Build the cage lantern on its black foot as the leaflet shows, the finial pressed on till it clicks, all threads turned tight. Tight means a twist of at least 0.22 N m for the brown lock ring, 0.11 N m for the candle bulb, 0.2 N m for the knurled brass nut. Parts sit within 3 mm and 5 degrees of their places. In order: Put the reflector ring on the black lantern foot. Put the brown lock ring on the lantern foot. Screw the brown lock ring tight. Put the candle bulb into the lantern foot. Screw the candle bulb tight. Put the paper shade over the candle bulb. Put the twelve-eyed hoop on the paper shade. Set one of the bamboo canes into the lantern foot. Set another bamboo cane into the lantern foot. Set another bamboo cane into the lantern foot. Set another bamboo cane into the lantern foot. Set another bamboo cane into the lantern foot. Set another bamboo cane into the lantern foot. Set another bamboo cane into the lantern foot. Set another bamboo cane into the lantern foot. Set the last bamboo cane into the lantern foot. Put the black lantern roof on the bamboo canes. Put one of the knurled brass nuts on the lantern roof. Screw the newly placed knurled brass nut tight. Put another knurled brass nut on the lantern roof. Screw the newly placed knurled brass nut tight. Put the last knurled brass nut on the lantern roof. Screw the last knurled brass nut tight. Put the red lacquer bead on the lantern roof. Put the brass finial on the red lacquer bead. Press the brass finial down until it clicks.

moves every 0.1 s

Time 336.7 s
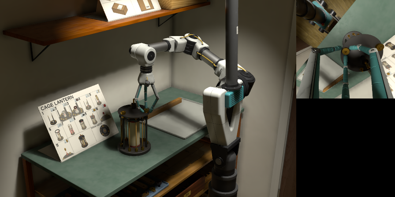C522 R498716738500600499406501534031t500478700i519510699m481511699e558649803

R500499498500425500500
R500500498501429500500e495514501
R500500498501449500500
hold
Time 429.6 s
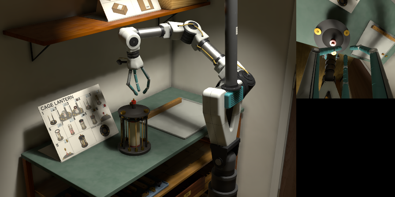C522 R490697752514598515571480567031t500478699i519512699m481511699e556629788

R550521556501522504500
R551522557501523504500
R551523557501523503500e561512544
R551524556501523503500e563514540
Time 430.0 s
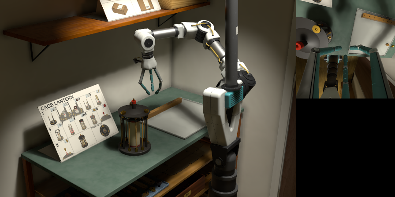C522 R508706773512598512588484544031t500478699i519512699m481511699e575632805

R551524556501523503500e564516535
R551525556501523503500e565520532
R551525556501524503500
R551526556501523502500
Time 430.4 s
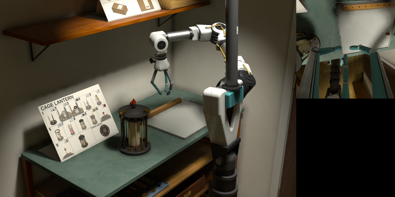C522 R525714792511599510597487519031t500478699i519512699m481511699e597637816

R551526556501523502500
R550526556501523502500e565530515
R550527556501524502500e564529510
R550527555502524502500e563530506
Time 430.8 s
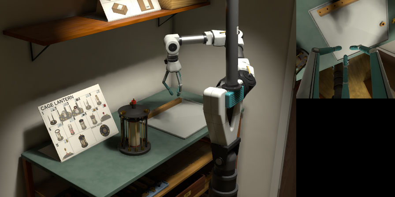C522 R542723811511599507599490492031t500478699i519512699m481511699e619647821

R550527555502523502500e560530502
R550527556502523502500
R550527556501523502500
R551527556501523501500
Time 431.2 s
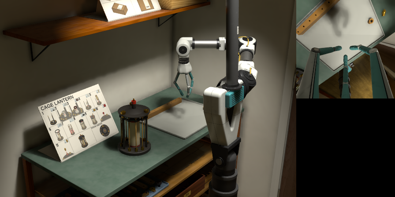C522 R557731827510599506595492469031t500478699i519512699m481511699e638657821

R551527556501523501500
R551527556501523501500
R550527555501524501500
R550527555501524501500
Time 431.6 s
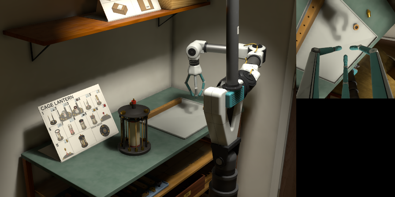C522 R576742848510599503582494442031t500478699i519512699m481511699e652667818

R550527556501523501500
R551527556501523501500
R551527555501523501500
R550526554501523500500
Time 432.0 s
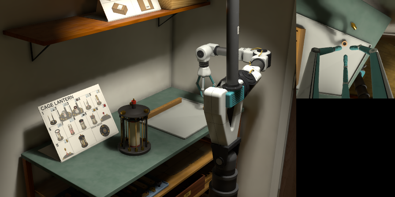C522 R593751866509600500563494423031t500478699i519512699m481511699e659673815

R545523549502521500500
R539520543502518500500
R530515533502514500500
R521510523501510500500
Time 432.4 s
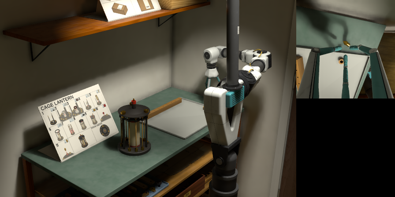C522 R605759880509600499547495412031t500478699i519512699m481511699e660675815

R513505513
hold
R503499501501501500500
hold
